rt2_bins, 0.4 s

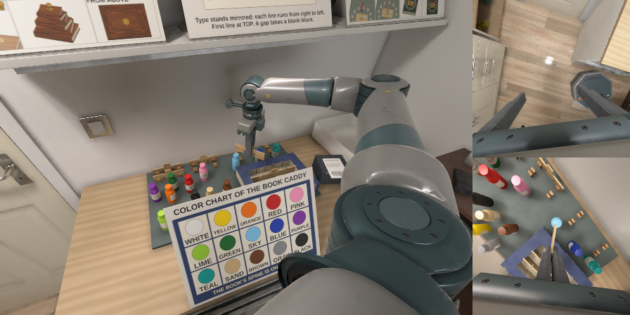R 529 -552 148, 1 0 -100, 28 -96 1, 3. L 436 545 332, 0 0 -100, 0 -100 0, 128. Base. Head -45 42. Camera 113 -59 696, 52 -53 -67, -71 -71 0

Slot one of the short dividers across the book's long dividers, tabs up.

0 76 93 130 128 128 71 255 128 128 128 128 128 128 0 128 128 128 128 128
